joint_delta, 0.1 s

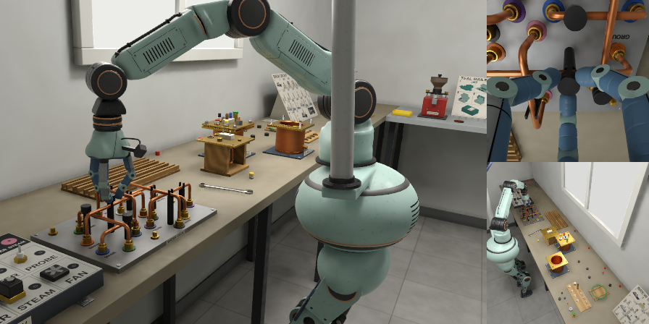R joints -55 48 70 -6 58 -3, 355 510 953, 0 0 -100, 50 87 0, 17, tips 0 -16 147, 15 8 146, -14 9 145. Torso joints 304. Base. Camera -324 1173 1306, 45 -85 -28, -88 -48 5

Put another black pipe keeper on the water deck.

R501504502500493500485t500504498i493497497m506497497
